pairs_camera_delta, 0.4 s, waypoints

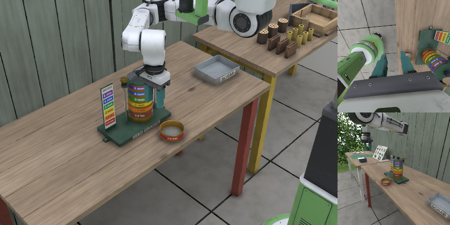R -48 -40 1472, -1 79 61, -78 -39 49, 38. Base. Camera 1201, 1 -79 -62

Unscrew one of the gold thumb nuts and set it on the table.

position x=-43 y=-38 z=+58 rotation rx=-0.2 ry=+20.8 rz=+16.0 | base forward=+0 left=+0 turn_left=+0.0
